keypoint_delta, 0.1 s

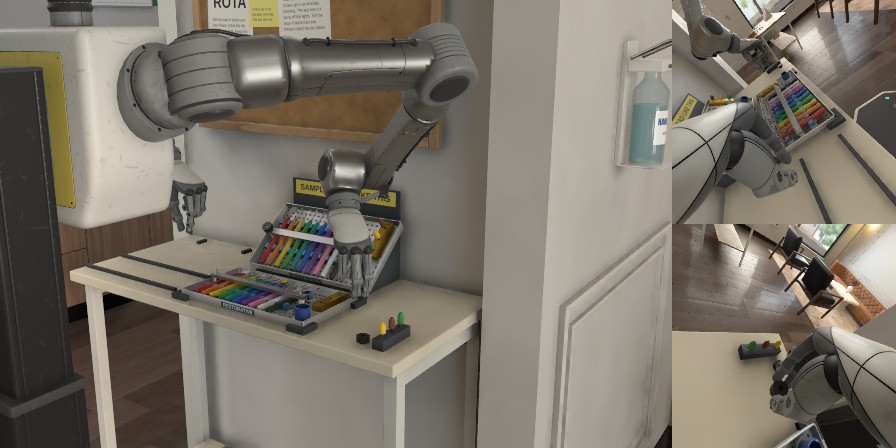R 35 470 1340, -1 100 0, 14 0 -99, 16, tips 16 33 134, 26 65 136, 7 66 135, -11 45 61. L -343 428 1655, 0 100 0, -81 0 59, 4, tips 16 -35 134, 17 -61 136, 7 -49 68, -11 -47 61. Camera 545, 0 25 97, 100 1 0

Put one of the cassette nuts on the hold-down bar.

R491501506496499483508499518t501512497i499493498m500496498r500500500 L500500500496500502503500497t500500500i500501499r500500500
